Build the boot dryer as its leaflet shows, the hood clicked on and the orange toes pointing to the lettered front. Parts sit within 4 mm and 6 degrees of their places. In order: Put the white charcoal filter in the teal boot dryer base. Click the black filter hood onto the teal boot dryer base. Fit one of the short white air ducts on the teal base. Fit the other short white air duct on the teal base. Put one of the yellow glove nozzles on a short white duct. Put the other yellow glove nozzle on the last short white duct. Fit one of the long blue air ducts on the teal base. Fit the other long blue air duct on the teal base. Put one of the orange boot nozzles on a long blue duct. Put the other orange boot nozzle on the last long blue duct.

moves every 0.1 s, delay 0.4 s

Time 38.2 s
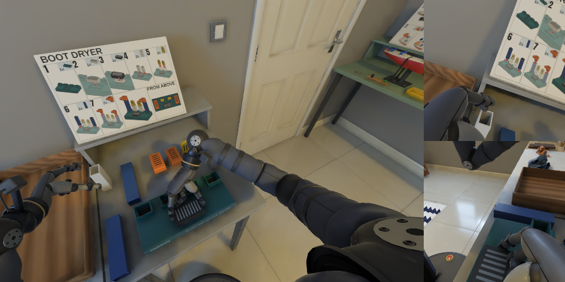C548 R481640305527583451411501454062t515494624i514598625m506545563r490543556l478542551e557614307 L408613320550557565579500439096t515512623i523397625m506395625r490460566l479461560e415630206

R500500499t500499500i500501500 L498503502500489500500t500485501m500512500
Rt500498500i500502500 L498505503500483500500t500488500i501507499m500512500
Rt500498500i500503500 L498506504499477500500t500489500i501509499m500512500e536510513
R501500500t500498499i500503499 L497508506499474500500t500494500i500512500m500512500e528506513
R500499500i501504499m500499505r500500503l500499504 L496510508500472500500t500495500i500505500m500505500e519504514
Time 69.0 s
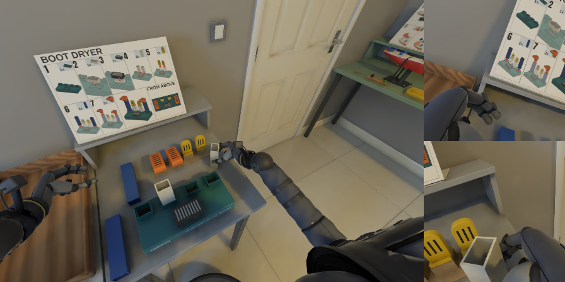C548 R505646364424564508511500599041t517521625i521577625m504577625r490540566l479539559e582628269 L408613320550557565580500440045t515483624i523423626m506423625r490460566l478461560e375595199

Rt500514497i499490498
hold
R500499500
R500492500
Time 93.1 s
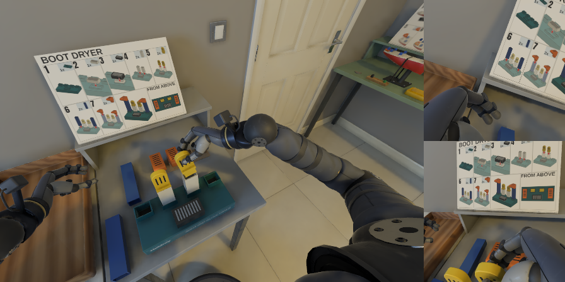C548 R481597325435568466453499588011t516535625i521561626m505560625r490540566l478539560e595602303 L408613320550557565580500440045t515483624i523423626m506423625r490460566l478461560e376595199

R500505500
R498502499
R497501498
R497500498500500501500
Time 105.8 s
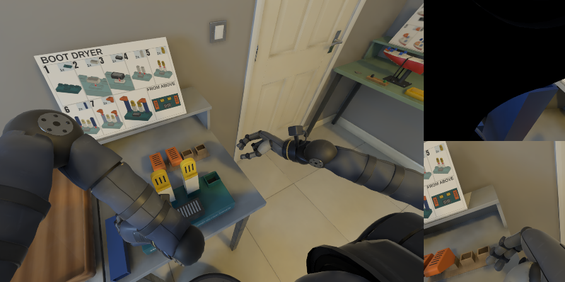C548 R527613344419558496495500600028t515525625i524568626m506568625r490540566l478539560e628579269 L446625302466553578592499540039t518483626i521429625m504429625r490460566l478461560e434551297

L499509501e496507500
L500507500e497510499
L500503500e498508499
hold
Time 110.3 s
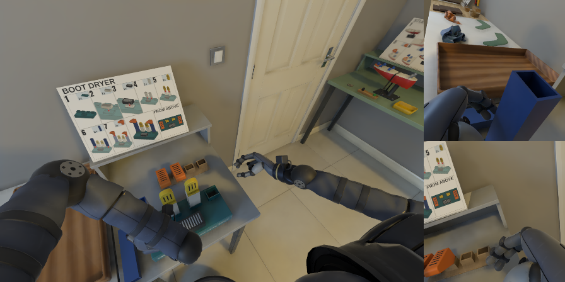C548 R527641343419558496495500600028t515525625i524568626m506568625r490540566l478539560e623591268 L446655301470565570592499540062t515492624i524414625m506414625r490460566l478461560e428577292

L478525457492498497500e480518484
L482524460496499498500
L487521466e489523483
L492518479e489524481
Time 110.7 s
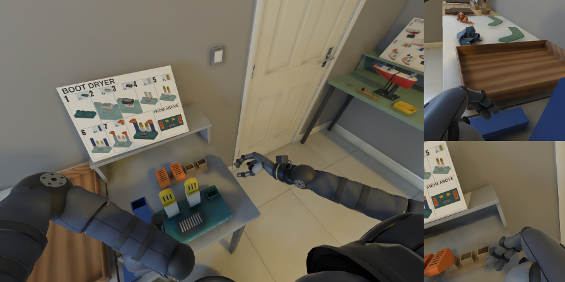C548 R527640343419558496495500600028t515525625i524568626m506568625r490540566l478539560e623591268 L442659286473578556590499544063t515492624i524414625m506414625r490460566l478461560e418581288

L496515490e490519483
L498509497e495510490
Le498503496
hold
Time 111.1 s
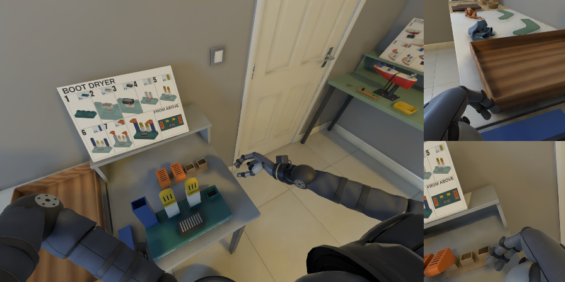C548 R527640344419558496495500600028t515525625i524568626m506568625r490540566l478539560e623591268 L435669269474582552589500545063t515492624i524414625m506414625r490460566l478461560e412590281

hold
L499507502499500501500
L498514504
L498515504e501507496
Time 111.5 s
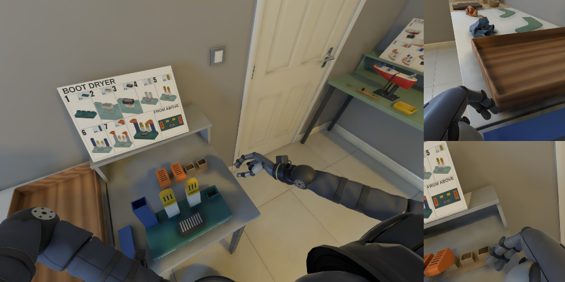C548 R527641344419558496495500600028t515525625i524568626m506568625r490540566l478539560e623591268 L434673268474582552589500545063t515492624i524414625m506414625r490460566l478461560e409596276

L498513503e497508493
L499510502e496508492
L499508502e497506493
L499506501
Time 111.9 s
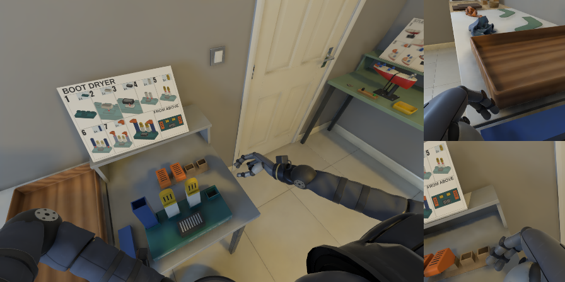C548 R527640344419558496495500600028t515525625i524568626m506568625r490540566l478539560e623591268 L434676269474582551589501545063t515492624i524414625m506414625r490460566l478461560e410597276

L499505501
L500503501
L500502501
L500501500
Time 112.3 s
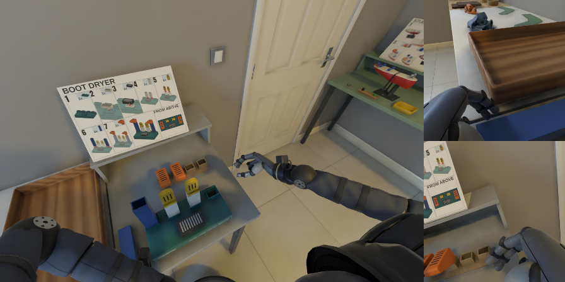C548 R527640344419558496495500600028t515525625i524568626m506568625r490540566l478539560e623591268 L433681270474582551589501545063t515492624i524414625m506414625r490460566l478461560e409600273

hold
hold
L500500500
Lt501492500i497507500m498507500
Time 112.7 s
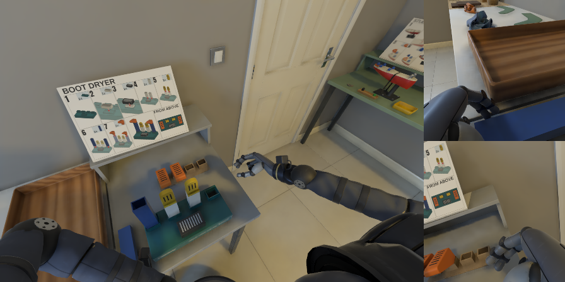C548 R527641344419558496495500600028t515525625i524568626m506568625r490540566l478539560e623591268 L433682271474582551589501545063t515492624i524414625m506414625r490460566l478461560e409601273

Lt502482500i497512500m498510500
Lm499509500
hold
Lt501492500i500505500m500503501
Lt502487499i500507500m500505501
Lt502483497i500510499m500506500
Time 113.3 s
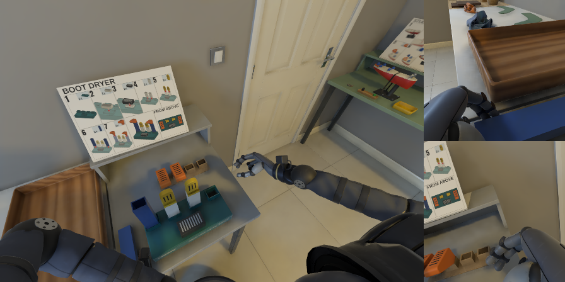C548 R527640344419558496495500600028t515525625i524568626m506568625r490540566l478539560e623591268 L433682271474582551589501545043t516481625i521423625m504422625r490460566l478461560e409601273

Lt502481497i500512498m499507499
Lt501481496m499509497
Li499513497
hold
hold
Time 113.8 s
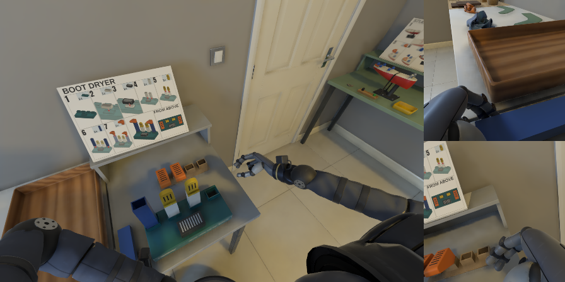C548 R527640344419558496495500600028t515525625i524568626m506568625r490540566l478539560e623591268 L433682271474582551589501545039t517478625i521424626m504423626r490460566l478461560e409601273

L500492500
L500481500500499499500
L503470500501496497500
L506463501503493495500
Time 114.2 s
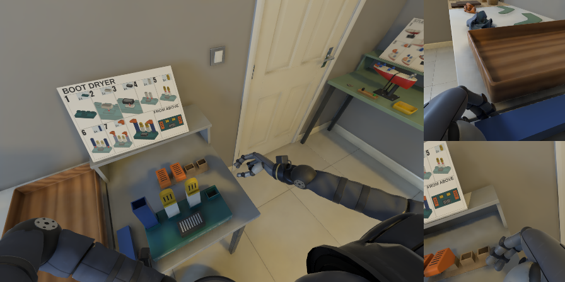C548 R527640344419558496495500600028t515525625i524568626m506568625r490540566l478539560e623591268 L433682271474582551589501545038t517478626i521425626m503425626r490460566l478461560e409601273

L509462503505487491500
L511465504507482487500e484482501
L513471505508480485500e490475508
L515475506509479485500e492476508
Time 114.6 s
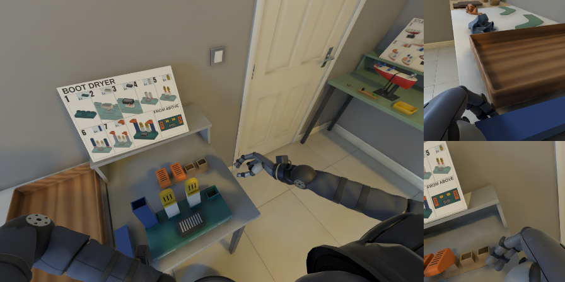C548 R527640344419558496495500600028t515525625i524568626m506568625r490540566l478539560e623591268 L434675270474582551588499547038t518478626i520425625m503425625r490460566l478461560e406597274

L516477507509478485500e490482502
L516478507508478484500e490479502
L517479508508479484500e490482500
L518479510508479485500
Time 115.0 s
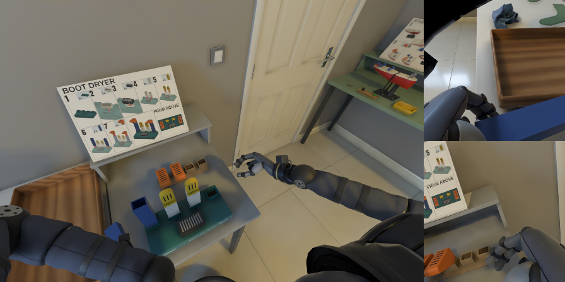C548 R527640344419558496495500600028t515525625i524568626m506568625r490540566l478539560e623591269 L439659272477582552572479566038t518478626i520425625m503425625r490460566l478461560e400588275

L520480511508479485500
L521480512509480485500
L522480514509480484500
L523481515508479484500
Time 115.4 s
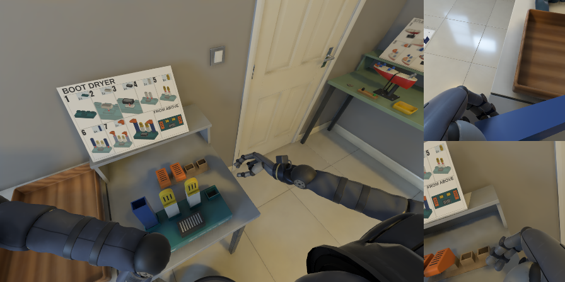C548 R527640344419558496495500600028t515525625i524568626m506568625r490540566l478539560e623591268 L446650275478581555540456580038t518478626i520425625m503425625r490460566l478461560e396580276

L523481516508479485500
L523481517509480485500
L524482517509480485500
L524483518508480485500
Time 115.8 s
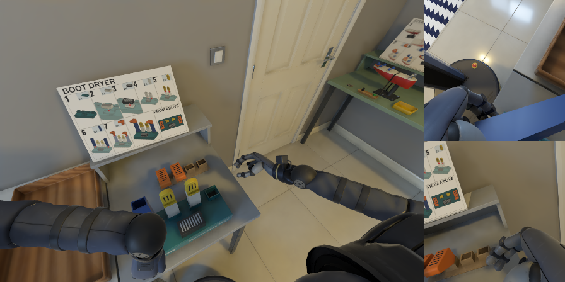C548 R527640344419558496495500600028t515525625i524568626m506568625r490540566l478539560e623591268 L455641281479579558502441581038t518478626i520425625m503425625r490460566l478461560e393579274

L522484518508481485500
L521485518508482486500
L522485519508481486500
L522485521508480486500
